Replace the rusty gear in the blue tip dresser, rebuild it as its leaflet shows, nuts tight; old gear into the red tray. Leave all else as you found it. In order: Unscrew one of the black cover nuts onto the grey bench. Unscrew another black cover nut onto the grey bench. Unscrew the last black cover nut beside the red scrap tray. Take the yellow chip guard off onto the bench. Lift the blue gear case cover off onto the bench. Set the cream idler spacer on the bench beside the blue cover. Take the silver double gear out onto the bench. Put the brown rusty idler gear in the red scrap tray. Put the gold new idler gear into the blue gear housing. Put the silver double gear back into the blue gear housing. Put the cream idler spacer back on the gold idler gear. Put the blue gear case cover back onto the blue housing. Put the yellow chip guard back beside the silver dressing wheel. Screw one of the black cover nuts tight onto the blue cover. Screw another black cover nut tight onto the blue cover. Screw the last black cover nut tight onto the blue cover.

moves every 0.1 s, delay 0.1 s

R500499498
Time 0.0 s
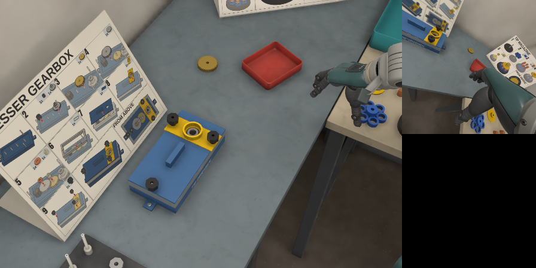C553 R573726438500600500433500574096t515488623i521606624m504606625r487607622l472604602e656723435

Rm500498500
Ri498500500m500481499r500489501l500498501
Ri496500500m500456485r500458494l502476507
Ri495500500m502445462r502437467l506446496
Rm502459456r503449447l507439468
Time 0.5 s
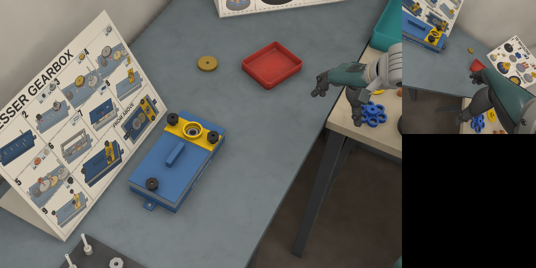C553 R573726437500600499433500574091t515488623i519606624m504584623r487590622l472598605e656723435

Ri498500500m502482469r502477457l505461455
Rl501489465
Rm500499494r500500496l500500486
Rm500500495r500500498l501500497
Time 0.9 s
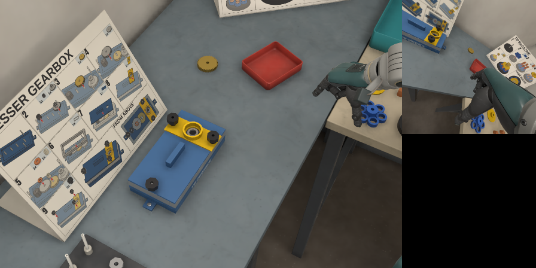C553 R573726437500600499433500574071t515488623i516605624m506543579r490540571l479538566e656723435

R499497499r500500498l501500498
R499490499r500500498e502491499
R500482498r500500498l500500498e503481499
R500475498r500500498e502477500
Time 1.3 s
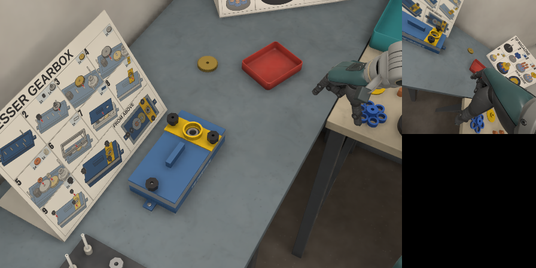C553 R573724438500600499433500574072t515488623i515605624m506543574r490539569l479538562e656722435

R500475498l500500499e500478501
R499478499l500501499e501480500
R499480499r500501499e502481499
R500483498e505481497
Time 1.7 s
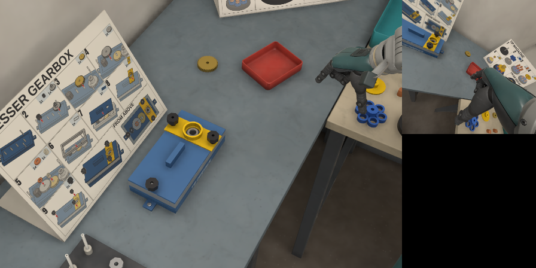C553 R573714438500600499433500574072t515488623i515605624m506543574r490539567l479538560e655712436

R500491498e507487496
hold
hold
hold
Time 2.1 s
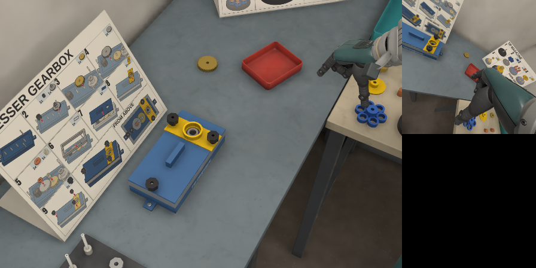C553 R573710437500600499433500574072t515488623i515605624m506543574r490540566l479539560e657707435

hold
hold
B502500507
B506500522
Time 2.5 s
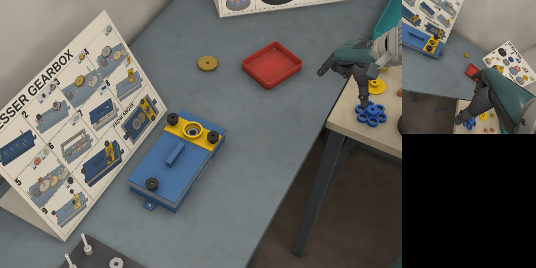C553 R573710438500600499433500574072t515488623i515605624m506543574r490540566l479539560e657707435

B512500541
B517500555
B519501563
B519501565
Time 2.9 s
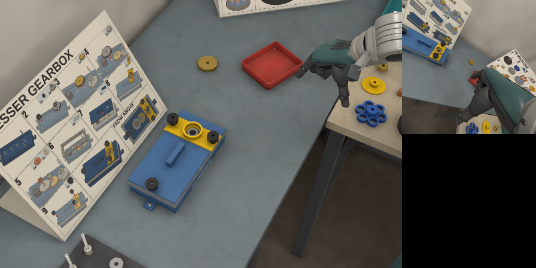C553 R558710437500600499426500567072t515488623i515605624m506543574r490540566l479539560e642707443

B518501561
B515501551
B510501536
B505500518
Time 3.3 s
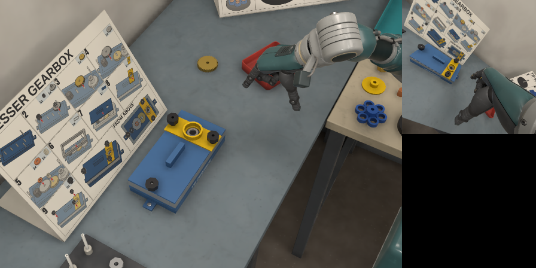C553 R532710432500600499415500552072t515488623i515605624m506543574r490540566l479539560e614707452

hold
hold
hold
hold
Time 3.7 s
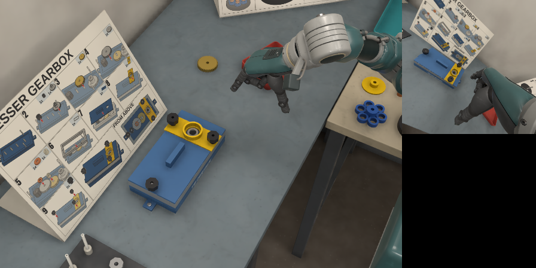C553 R529709430500600499413500550072t515488623i515605624m506543574r490540566l479539560e609707454

hold
hold
hold
R490502493500509500500t500501500i500499500e484497502
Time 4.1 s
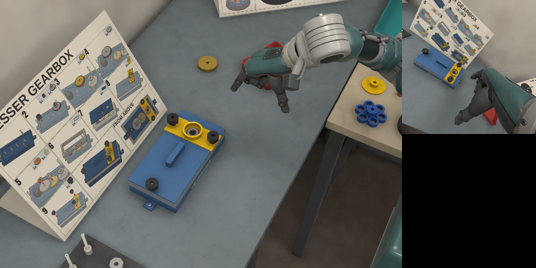C553 R529710430500600499413500550072t515488623i515605624m506543574r490540566l479539560e609707454

R478505487500519500500t500506502i500494502e463494503
R472506483500523500500t500512501i500489501e452491501
R472506482500523500500t500515501i500485501e455482502
R474505483500523500500i500488500e461462506
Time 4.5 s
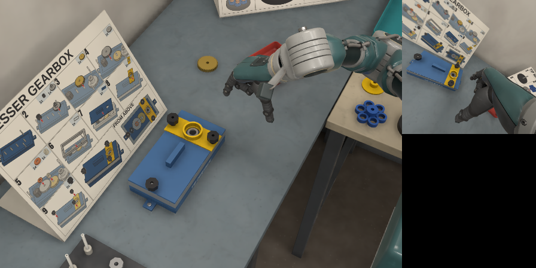C553 R521712426500600499426501567063t515494625i515599626m506543574r490540566l479539560e595705454

R474505483501523500500t500510500i500490500e461446505
R473506483500525500500t500512500i500488500e460443500
R471507483500526500500t500513500i500489500e456448491
R466509480500529500500t500510500i500496500
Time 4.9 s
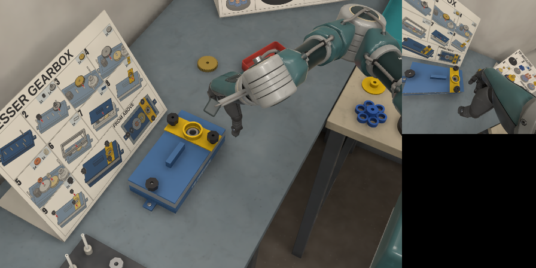C553 R509715420500600499454501589039t515509625i516583626m506543574r490540566l479539560e577685455

R460510476500534500500t500502500i500496500
R457511474500538500500t500501500
R457510474500539500500t500504499i500492499r500500499l500500499e442469450
R459512475500537500500t500500499i500499500e449475446
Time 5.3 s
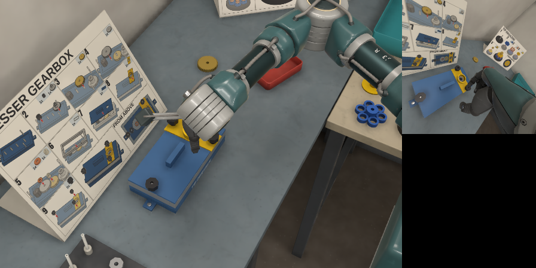C553 R493719411501600499501501600028t515517625i516576626m506543574r490540566l479539560e552668442

R460513476500535500500t500501500e455486444
R467517480500529500500e465494450
R476521485500522501500r500500501l501500501e474500459
R486522492500513501500e484504473
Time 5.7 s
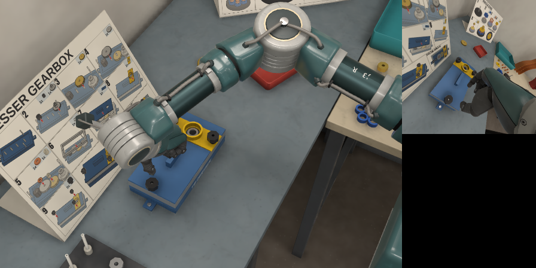C553 R476726402501600500550500587025t515518624i516575626m506543574r490540566l478539559e532660419

R495522496500505501500e491508486
R500515499
R501506500
R501500500500500500500
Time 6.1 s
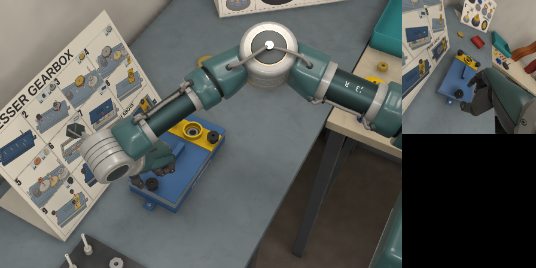C553 R472734400500600500560500580025t515519624i516575626m506543574r490540567l479539560e528662412

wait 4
R501499498
hold
hold
hold
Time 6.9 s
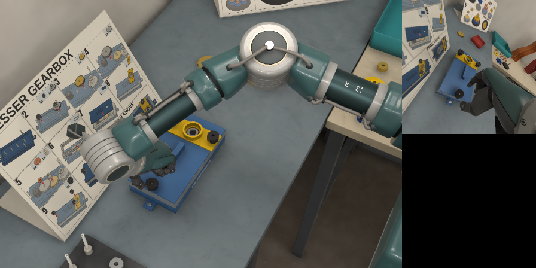C553 R472734400500600500560500580025t515519624i516575626m506543574r490540567l479539560e528663412

R501495499
R501490499
R501486500500504500500
R501485500500508500500e499492495
R501490500500511500500e498495494
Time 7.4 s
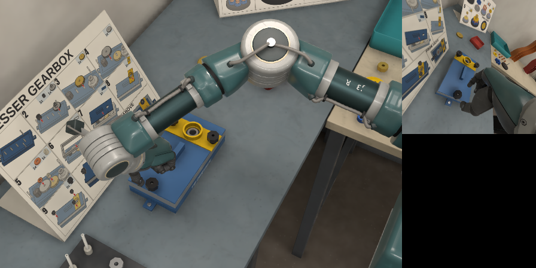C553 R472731400500600500562500578025t515519624i516575626m506543574r490540567l479539560e528661412

R501497501500512500500
R502508502500512500500
R502517502500511500500e495521499
R501525500500508500500e497529501
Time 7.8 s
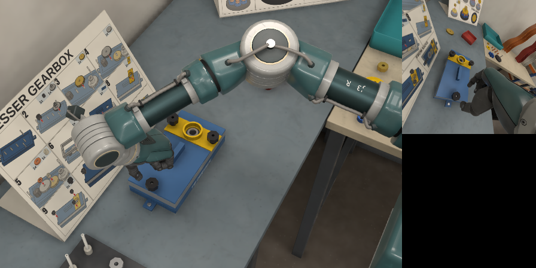C553 R472730401500600500574500567025t515519624i516575626m506543574r490540567l479539560e528661411

R501527499e496529500
R501523499e497522499
R501517499e499515499
R501513499e498514499
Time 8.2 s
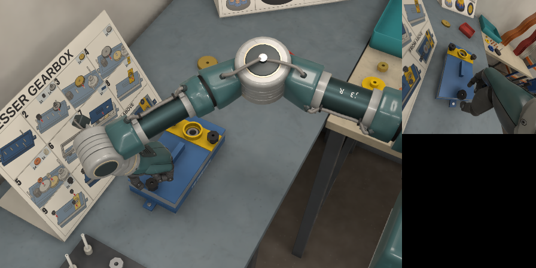C553 R472740401500600500579500561025t515519624i516575626m506543574r490540567l479539560e527671411

R501511499e500513499
R501506499e498508498
hold
hold
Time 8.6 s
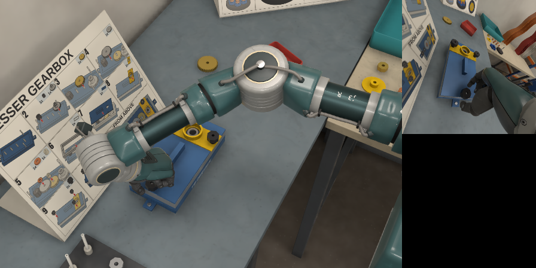C553 R472745401500600500579500561025t515519624i516575626m506543574r490540567l479539560e527676412

R501499499
hold
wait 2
R500500500t500505500i500495500
hold
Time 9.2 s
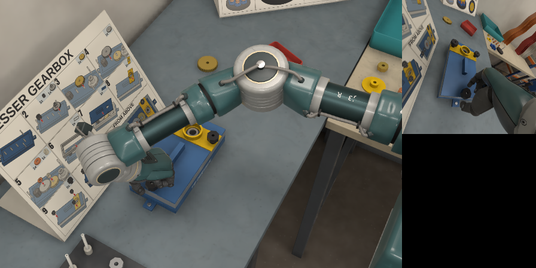C553 R472745401500600500579500562025t515519624i516575626m506543574r490540567l479539560e527676412

Rt500505500i500495500
R501500499t499505500i499494500
Ri499494500
Rt500504500i500494500
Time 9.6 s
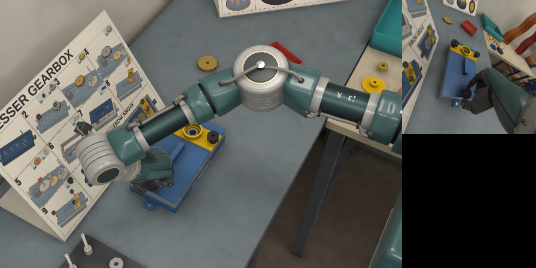C553 R472745401500600500579500561016t515525625i516569626m506543574r490540567l479539560e527676412

Rt500505500i500493500
Rt501508498i501490497r500500499l500500499
Rt502525491i504475490m500500498r500500497l500500498
Rt505539482i508462480m500500497l500500497
Rt506542479i509460477m500500497r500500497
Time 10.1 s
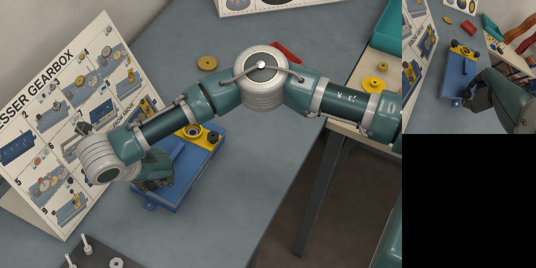C553 R472745401500600500579500562011t515528624i515564626m506543573r490540565l479539559e527676412

Rt506543478i509459476m500500497r500500497l501500497
Rm500500497r500500497
Rt505542479m500500497r500500497l501501498
Ri509458476m500500497r500500497l500500498
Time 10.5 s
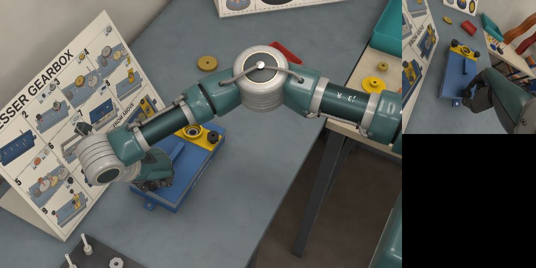C553 R472745401500600500579500562009t515529624i515564625m506544570r490540562l479539556e527676412

hold
R501499499500496500500m500500497r500501497l500500498e499496499
R501499498500490500500
R502499498500482500500m500500497l500501498e501486502
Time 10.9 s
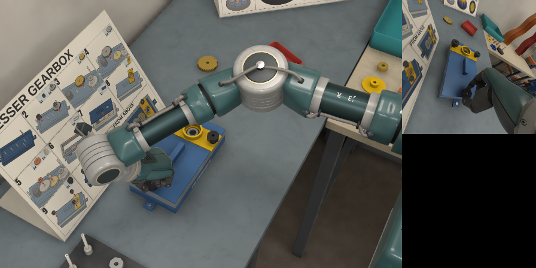C553 R472745401500600500577500563009t515530624i515564625m506544566r490540559l479540553e527675412

R501499499500473500500
R501499499501459501500m500501498r500501499l500501499
R501499499500448501500
R501499500500443500500
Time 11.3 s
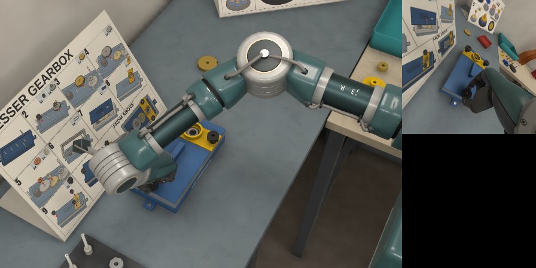C553 R472745401500600500546500589009t515530624i515564625m506544563r490541557l478541551e529669415

R500499499500443500500t505541479r499501499l500501500
R500499499500442501500e526484531
R500499500500442501500
R500499500500442500500e533488532
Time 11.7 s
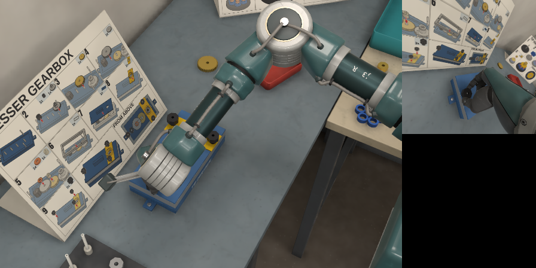C553 R473745401500600500463500593010t515530624i515564625m506545563r490542556l478542551e538661428

R499499499500443500500
R499499499500444501500e533495527
R500499499500446501500
R500499499500457500500e517491510
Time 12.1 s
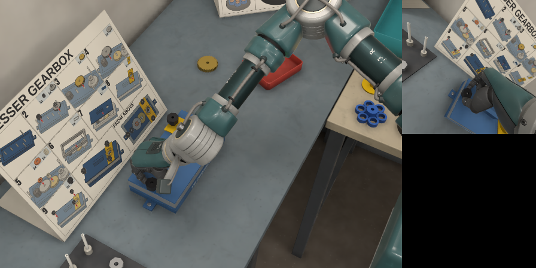C553 R473745401501600500406501534010t515530624i515564625m506545563r490542556l478542551e552657441

R500499499500470500500
R500499499499477500500
R500499499499479500500
R500499498500479500500
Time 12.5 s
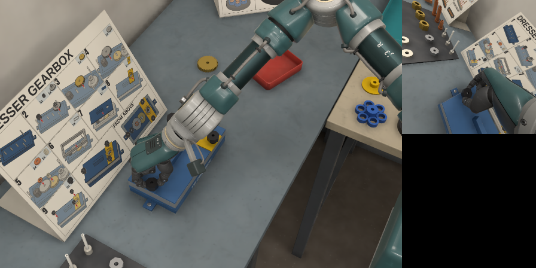C553 R473745401500600500401500483009t515530624i515565625m506545563r490542556l478542551e557654443

R500499498500478500500e505516508
R500499498500476500500e511539517
R500499498500475500500e513551518
R501498498500475500500e509553512
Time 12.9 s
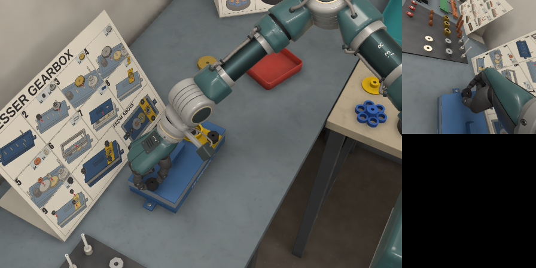C553 R473745401500600500412500453010t515530624i515565625m506545563r490542556l478542551e559659446

R501498498500474500500
R500498499500466500500e495550496
R501498499500456500500e484553486
R501499499499449500500
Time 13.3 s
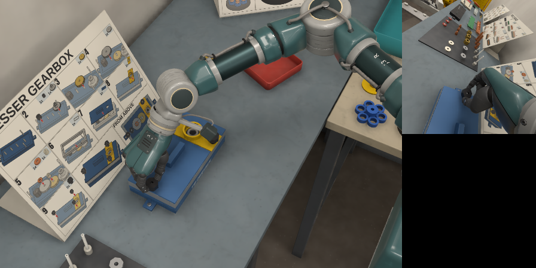C553 R472745401500600501439501421010t515530624i515564625m506545563r490542556l478542551e560680448

R501499499500444500500
R501499498500442500500
R502499498500441500500e451492452
R502499498501441500500
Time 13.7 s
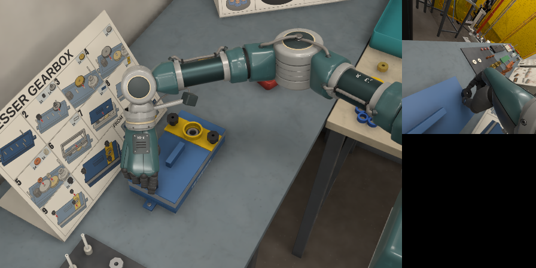C553 R472745401500600499513499401009t515530624i515565625m506545563r490542556l478542551e545689435

R502499498502442500500
R502499498502442500500
R502499498501441500500e476488455
R502499498501454500500
